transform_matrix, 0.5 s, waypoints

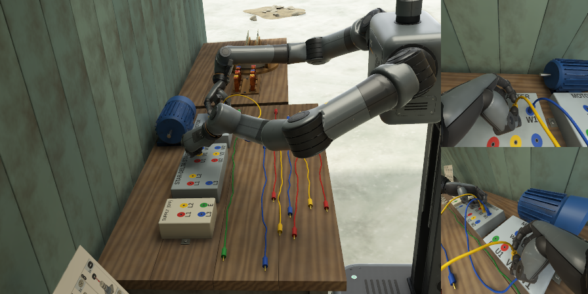R 616 -265 75, -45 51 -74, 86 46 -21, 0, tips 13 34 107, 25 56 110, 6 44 68, -13 42 60. L 668 -15 83, 4 -64 -77, -97 -22 14, 0, tips 17 -34 108, 25 -57 109, 6 -44 75, -13 -40 67. Base. Camera 358 1354 814, 15 -87 -47, -99 -12 -10
right matrix: -0.231 0.864 -0.446 0.616 0.730 0.458 0.508 -0.265 0.643 -0.208 -0.737 0.075; gripper: 0.000; thumb: 0.013 0.034 0.107; index: 0.025 0.056 0.110; middle: 0.006 0.044 0.068; ring: -0.013 0.042 0.060
left matrix: 0.256 -0.966 0.035 0.668 -0.737 -0.218 -0.640 -0.015 0.626 0.138 -0.767 0.083; gripper: 0.000; thumb: 0.017 -0.034 0.108; index: 0.025 -0.057 0.109; middle: 0.006 -0.044 0.075; ring: -0.013 -0.040 0.067
base: 0.000 0.000 0.000

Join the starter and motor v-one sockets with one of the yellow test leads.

right matrix: -0.233 0.864 -0.446 0.616 0.729 0.459 0.508 -0.266 0.644 -0.207 -0.737 0.074; gripper: 0.011; thumb: 0.017 0.027 0.107; index: 0.025 0.065 0.109; middle: 0.006 0.044 0.075; ring: -0.013 0.041 0.067
left matrix: 0.256 -0.966 0.035 0.668 -0.737 -0.218 -0.640 -0.015 0.626 0.138 -0.767 0.062; thumb: 0.022 -0.060 0.090; index: 0.023 -0.032 0.089; middle: 0.006 -0.044 0.071; ring: -0.013 -0.040 0.063
